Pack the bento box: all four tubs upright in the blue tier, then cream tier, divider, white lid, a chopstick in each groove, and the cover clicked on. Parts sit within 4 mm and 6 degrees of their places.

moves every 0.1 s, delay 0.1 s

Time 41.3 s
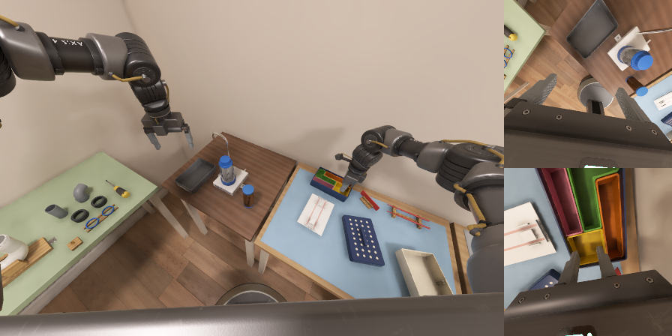C549 R610662363500600501562500578032e628567309 L432602367500600500600500503110e403513315

R515493458500515500486
R517495450500518500500
R518497448500519500500
R518498447500519500500
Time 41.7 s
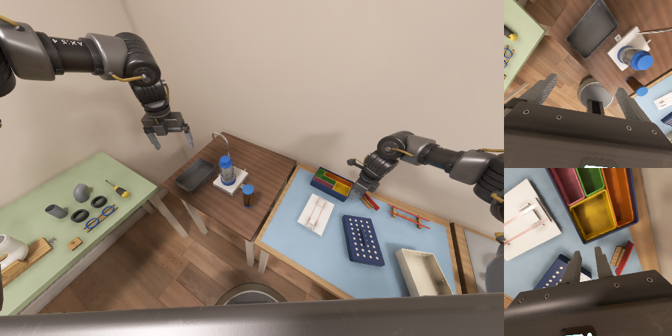C549 R616660345501600501578499562018e642566293 L432602367500600500600500503110e403513315

R517498448499519501500
R517499447499520501500
R518501448500520500500
R518501448500519500500
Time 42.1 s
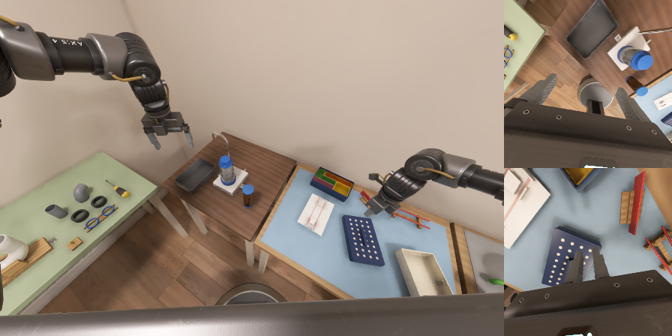C549 R623659323501600501593499538018e653564275 L432602367500600500600500503110e403513315

R518501447499519501500
R517501448500519501500
R518502448500520500500
R517502448500519500500
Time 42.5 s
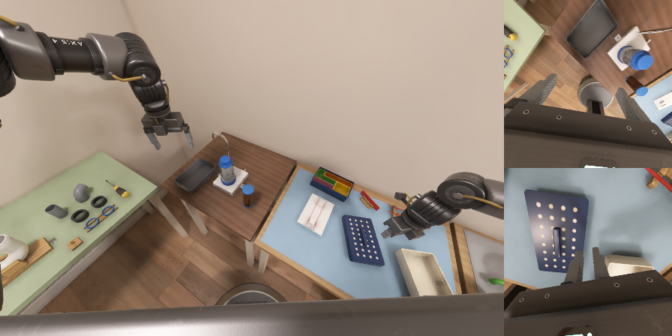C549 R631660302501600501599499511018e660558255 L432602367500600500600500503110e403513315

R516501452500517500500
R514501459500515500500
R510501471500511501500
R505501483499506501500
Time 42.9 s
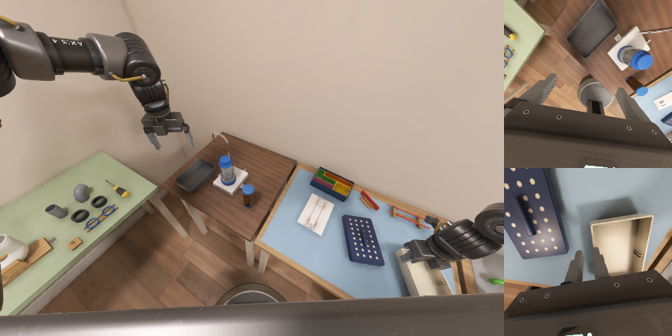C549 R637661283501600500599499487018e661551242 L432602367500600500600500503110e403513315

R502501492499503500500
hold
hold
hold
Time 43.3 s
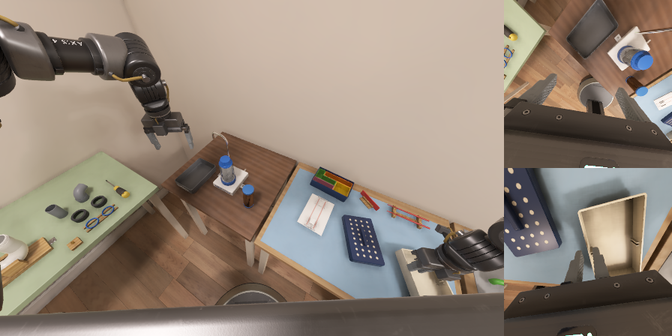C549 R638661280500600500598499483018e661550240 L432602367500600500600500503110e403513315

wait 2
R501507501
R501514501501500501500
R501518500
R501517499
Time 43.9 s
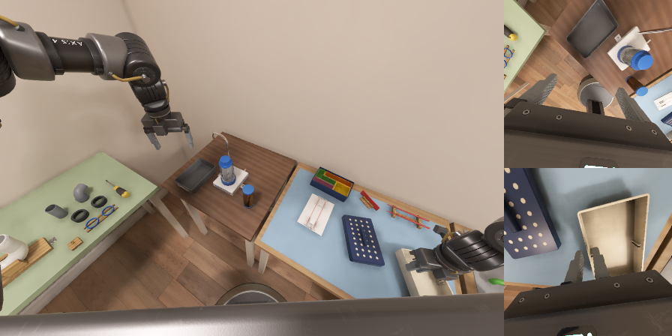C549 R638665280500600500598500483018e661552242 L432602367500600500600500503110e403513315

R500513500
R500509499
R499505499
hold
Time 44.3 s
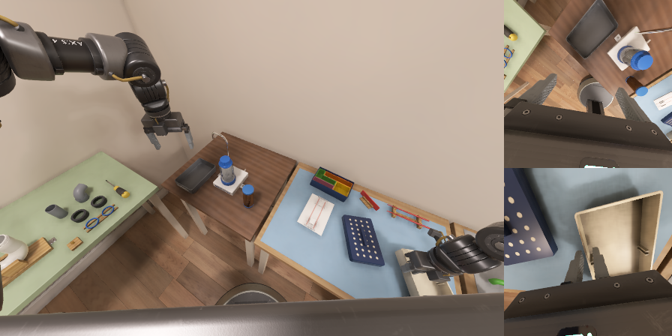C549 R638670280500600500598501483018e661554244 L432602367500600500600500503110e403513315

hold
R500500501500500500482
hold
hold
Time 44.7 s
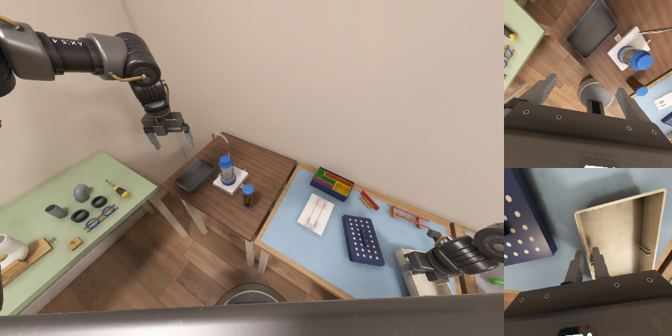C549 R638670280500600501598501483009e661554245 L432602367500600500600500503110e403513315

hold
R500498500
R500494500
R500490500500499500500
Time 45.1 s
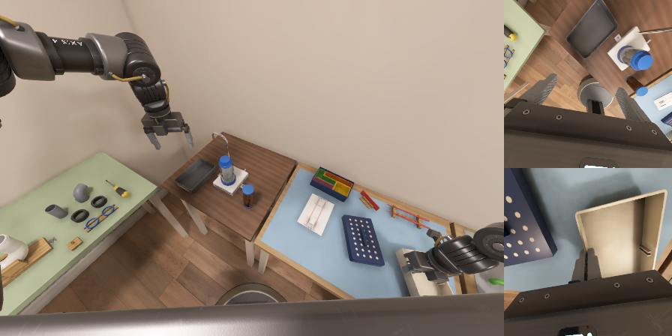C549 R638670280499600501598501483002e661554244 L432602367500600500600500503110e403513315

R497485505500497499500
R492482513500495499500
R484481529499490500500
R477483542499486500500
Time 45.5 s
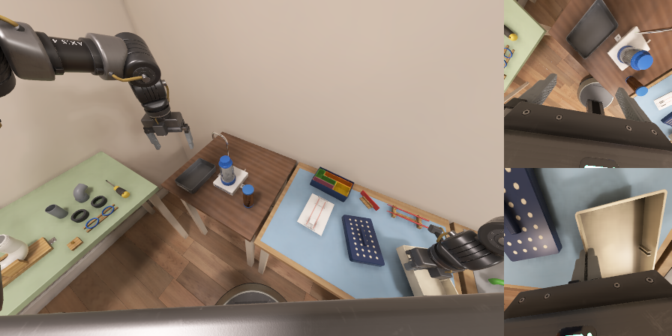C549 R636663284500600501599500488002e661554246 L432602367500600500600500503110e403513315

R473485550500483500500
R472487552500482500500e490515548
R472489550500482500500e486511552
R472490551500481499500
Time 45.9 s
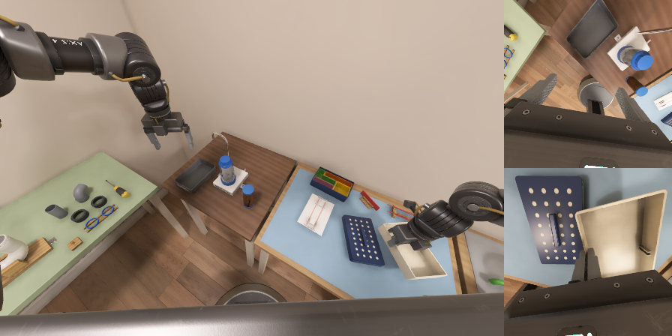C549 R625657304499600500599501513002e657560264 L432602367500600500600500503110e403513315

R472492550500481500500
R472494551500482500500
R472496551500482500500
R471497551500482499500e471501549
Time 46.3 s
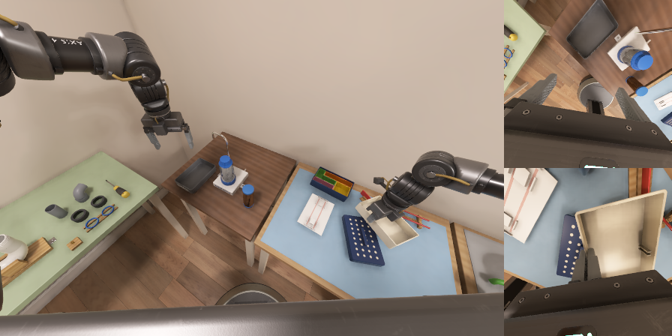C549 R615654323499600500593501536002e651563280 L432602367500600500600500503110e403513315

R471498551501482499500e468496548
R472499551501482499500e465495546
R472500551501482500500
R473501550500482500500
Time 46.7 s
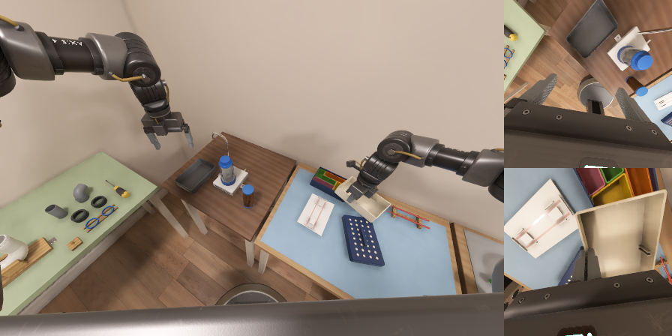C549 R602654347500600500579500561002e634562304 L432602367500600500600500503110e403513315

R474502547500483500500
R477502541501485499500
R484502529501490499500
R492503515501495500500
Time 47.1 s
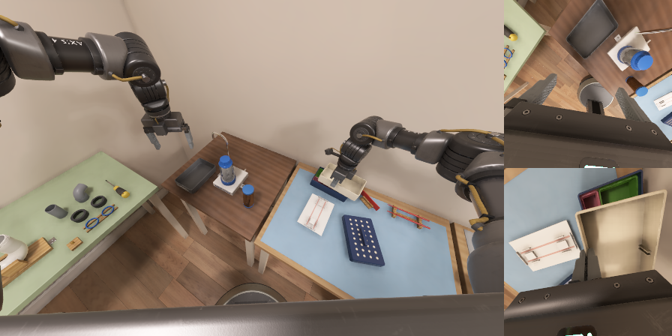C549 R593655363499600499564501577002e621563315 L432602367500600500600500503110e403513315

R498503505501498500500
hold
R500501500
hold
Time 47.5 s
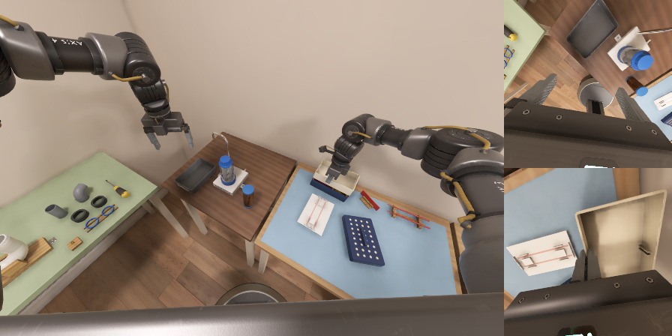C549 R591656368500600500560500580002e616564318 L432602367500600500600500503110e403513315

hold
hold
hold
hold
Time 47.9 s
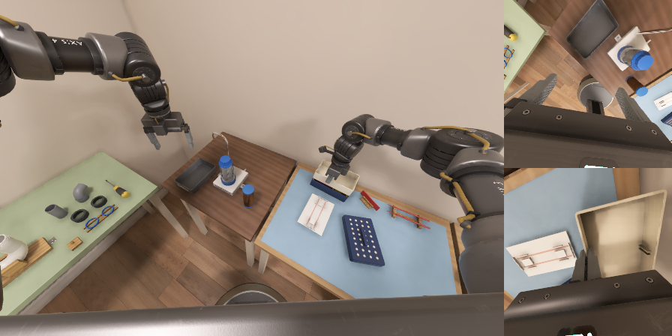C549 R591656368500600500560500580002e617564318 L432602367500600500600500503110e403513315

R501501499
R500502499
R500505499
R500506499501500499500
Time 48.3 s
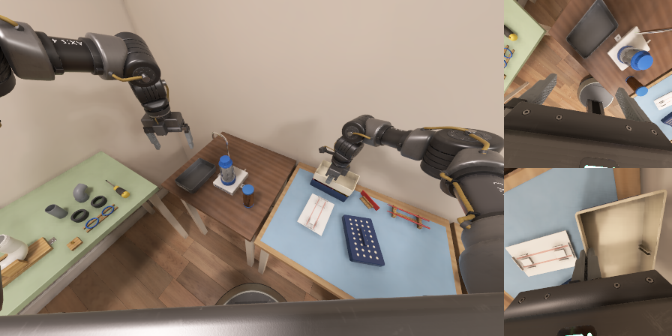C549 R591657368500600500560500580002e617565318 L432602367500600500600500503110e403513315

R500506499
R500505500
hold
hold
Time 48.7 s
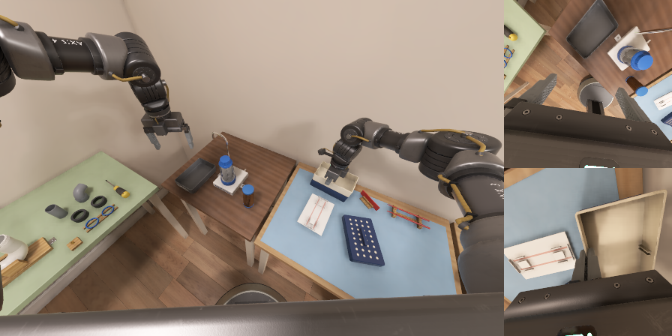C549 R591660368500600501560499580002e616566318 L432602367500600500600500503110e403513315

hold
R500500499500500500513
hold
hold
hold
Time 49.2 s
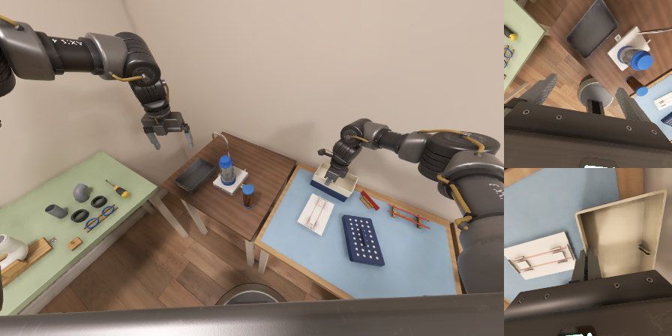C549 R591660367500600501560499580015e616566318 L432602367500600500600500503110e403513315

R500498500
R500492500
R500484500
R503475499500501500500e507480498
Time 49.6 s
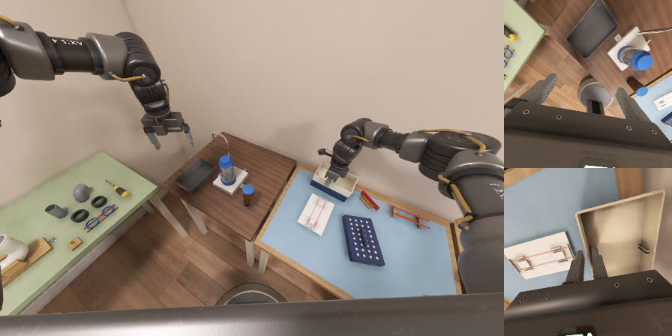C549 R591658367500600501560499580015e617564318 L432602367500600500600500503110e403513315

R508469498500502500500e509471498
R518477494499506500500e512473495
R528489491499510500503e517485489
R536498488500513500500e523493483
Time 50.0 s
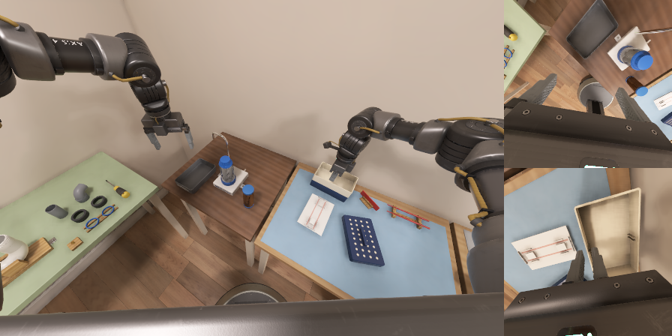C549 R596648366500600500565499576015e623555315 L432603367500600500600500503110e403513315

R540500488500513501500
R542500487500514501500
R541500487500514500500
R541505486500514500500
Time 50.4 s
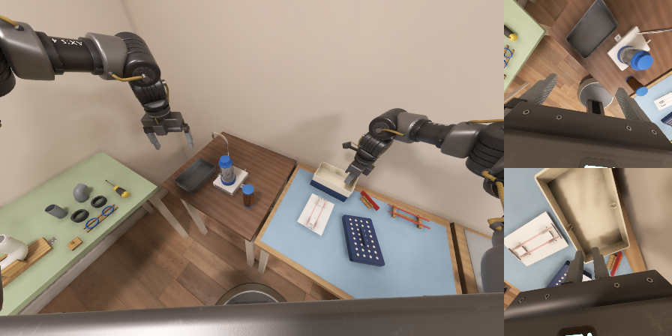C549 R612648361500600501578500562018e632554307 L432602367500600500600500503110e403513315

R541512487499514500500
R541523487499514500500
R540530488500514500500
R535530489500512500500
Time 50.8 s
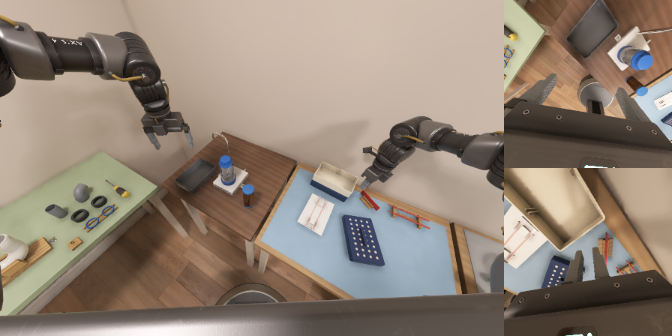C549 R629654355499600500589501545018e638560301 L432602367500600500600500503110e403513315

R528523491500509499500
R518515494500506499500
R509507497501503500500
R503503499
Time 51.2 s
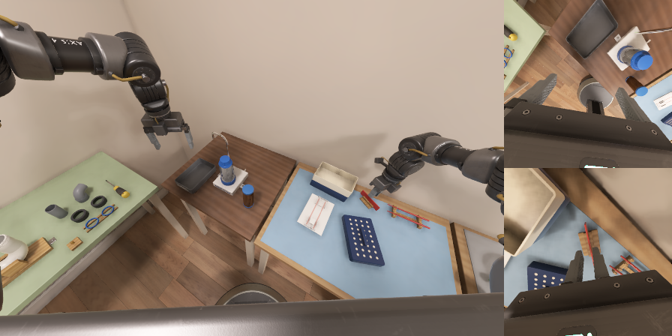C549 R639663352500600500594500534018e639564299 L432602367500600500600500503110e403513315

hold
hold
hold
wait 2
R500505500500501499500
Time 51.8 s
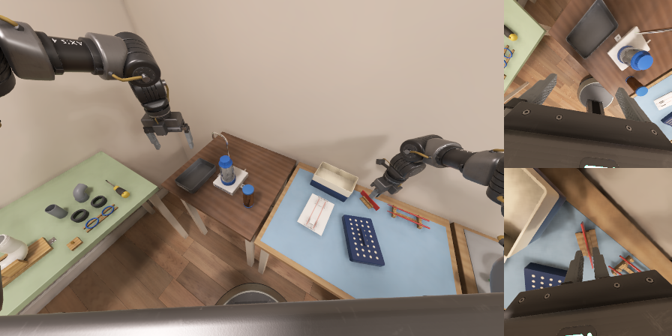C549 R640664352499600500594500534018e639564298 L432602367500600500600500503110e403513315

R500511500
R500514499
R500514499
R500511500
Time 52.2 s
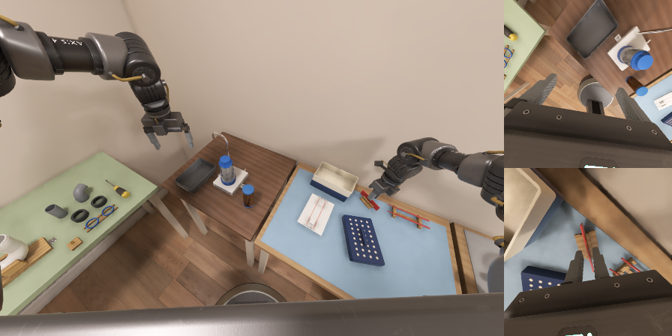C549 R640668352500600500594500533018e637567299 L432602367500600500600500503110e403513315

R500508500500500500482
hold
hold
hold
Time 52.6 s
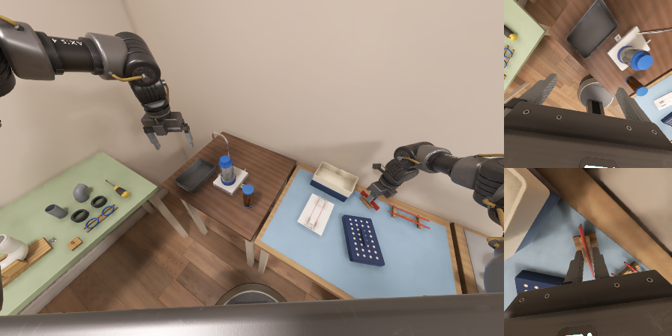C549 R640671352500600500594500533009e637568300 L432602367500600500600500503110e403513315

hold
hold
R499499500
R499493500
R500484500e504488501
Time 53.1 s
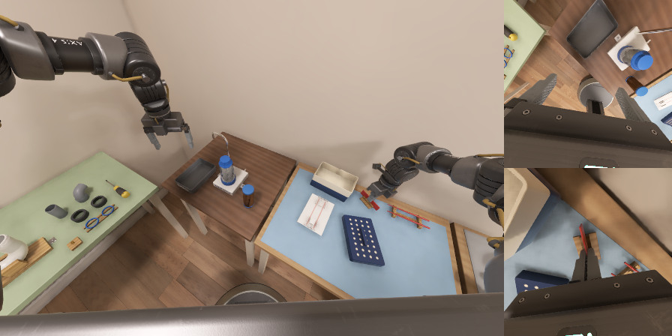C549 R640671352500600500594500533002e637568300 L432602367500600500600500503110e403513315

R501475500
R500468500
R496464501499503500500
R490463505499507500500
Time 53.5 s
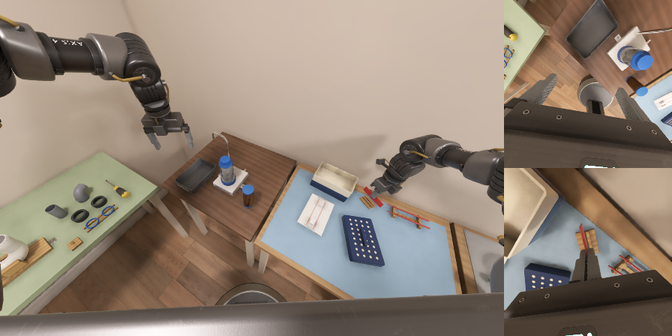C549 R640660352500600500595500532002e640560298 L432602367500600500600500503110e403513315

R479466513500516500500
R467471521500524500500
R457479526499531500500e476488528
R453487529499534500500e468485532
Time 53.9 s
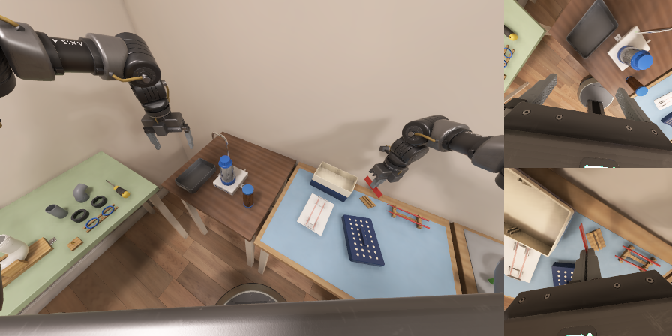C549 R629647359500600500600500507002e635555304 L432602367500600500600500503110e403513315

R452495530500536500500e466495532
R453501529500535500500e464506529
R459506524500531500500e466510524
R467508520501525500500
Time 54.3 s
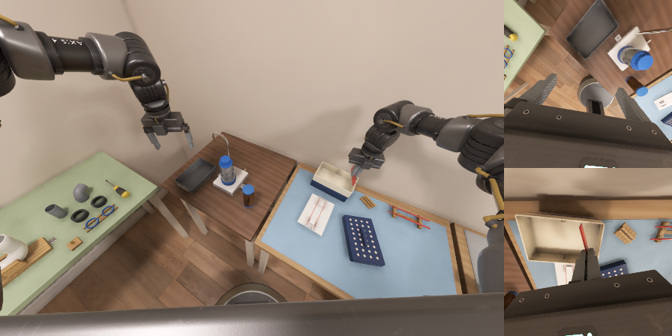C549 R610644370500600499591499458002e621554317 L432601367500600500600500503110e403512315

R479509513501516500500
R489510506500509500500
R496506502
R499504500
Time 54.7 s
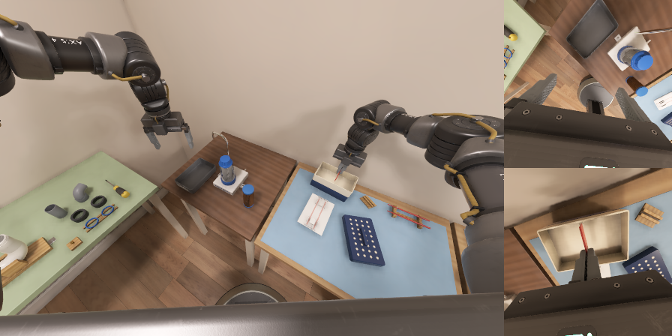C549 R602648375500600499580499440002e614558320 L432602367500600500600500503110e403513315

hold
hold
hold
hold
hold
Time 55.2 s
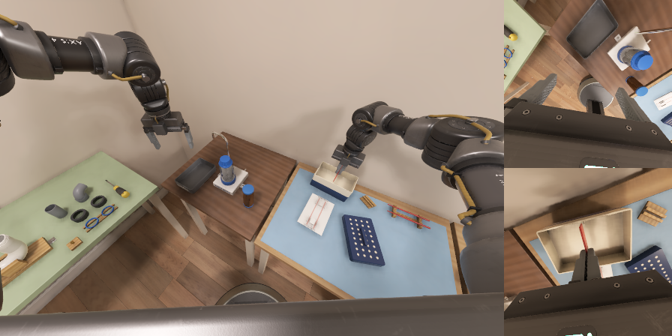C549 R602649375500600499580500440002e614559320 L432602367500600500600500503110e403513315

R501502500501500500500
R501504500
R500510500501499501500
R500514500
R500517500
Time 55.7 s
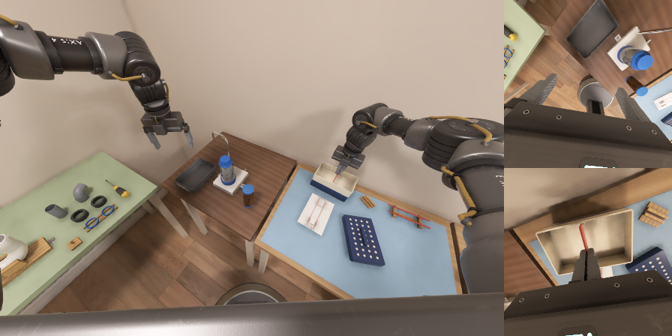C549 R602652375499600501580501440002e615561320 L432602367500600500600500503110e403513315

R500516500
R500515500
R500512500
R500508500
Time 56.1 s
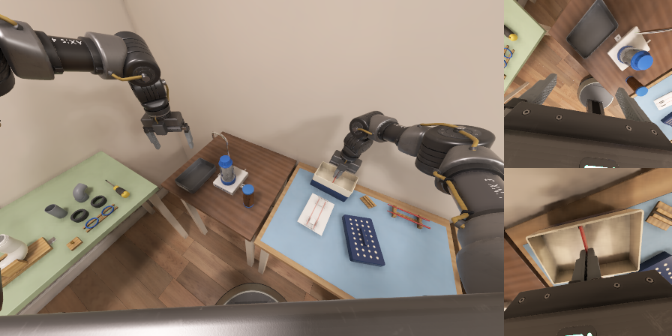C549 R602658375499600501580501440002e613565320 L432602367500600500600500503110e403513315

R500505500
hold
hold
R500500500500501500513
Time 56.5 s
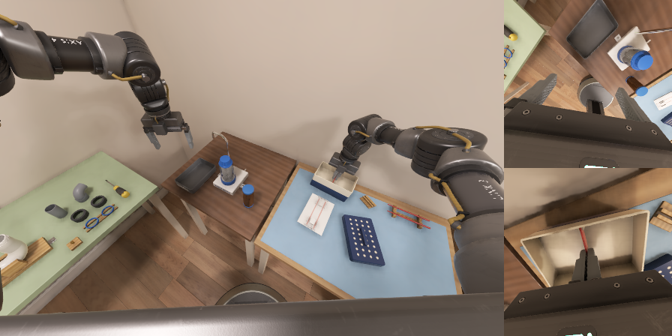C549 R602660375499600501580501441002e612566320 L432602367500600500600500503110e403513315

hold
hold
hold
R500499500
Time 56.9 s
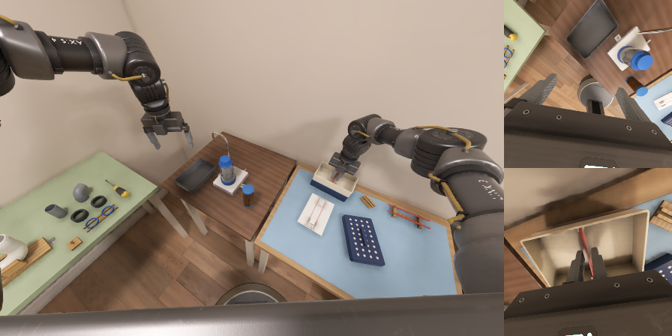C549 R602660375499600500580501440015e612566320 L432602367500600500600500503110e403513315

R500493500
R500485499500499500500
R499478499500497500500
R498476497500493499500
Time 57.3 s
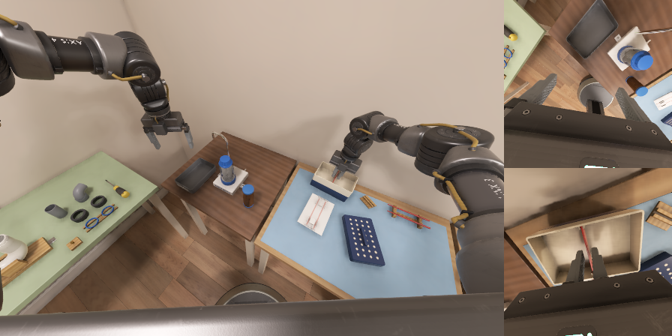C549 R602655375499600500581501441015e614563320 L432602367500600500600500503110e403513315

R496478495500484500500e508481497
R494485492500475500540
R492492490500468500540
R492496488500464500540
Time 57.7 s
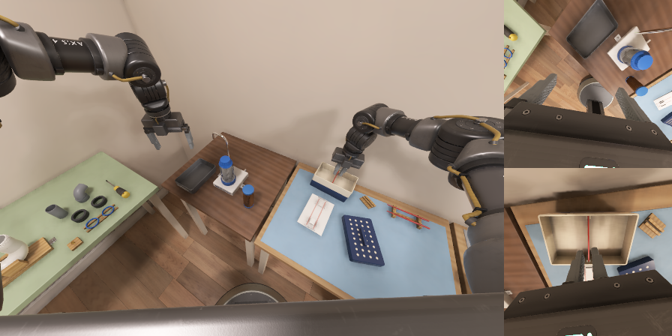C549 R600649372499600501595501470025e618557318 L432603367500600500600500503110e403513315

R492498488499463500534
R492499489500463500500
R491500489500463500500e503490499
R491500488500463500500
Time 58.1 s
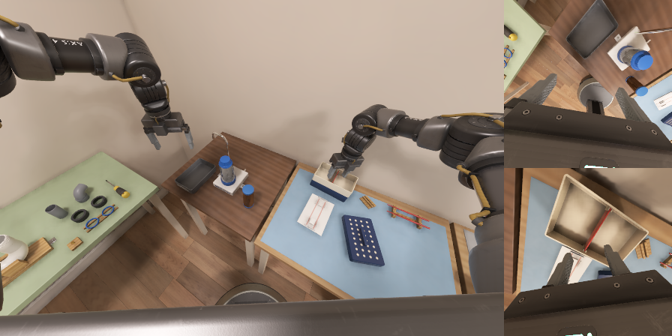C549 R597648368499600500597500523059e620554317 L432602367500600500600500503110e403513315

R491499488500462500500
R492500488500463500500
R492500489500463500500
R492500489500463500500
